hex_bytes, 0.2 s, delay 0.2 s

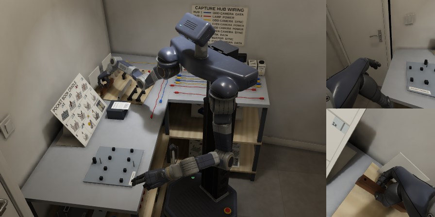R -486 1184 1894, -1 100 0, -97 -1 24, 15, tips 15 32 124, 24 62 125, 7 62 125, -10 41 58, -21 39 53. L -136 1088 928, -45 80 38, 86 28 43, 96, tips 15 12 123, 23 -106 124, 6 -106 125, -10 -40 66, -21 -39 60. Base. Camera 1260, -3 60 80, 100 5 0

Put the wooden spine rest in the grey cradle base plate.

8627C37CE7E98057BBFE8800800800800800800800800800800800800800800800800800800800800800000800800800800800800800800800800800800800800800800800800
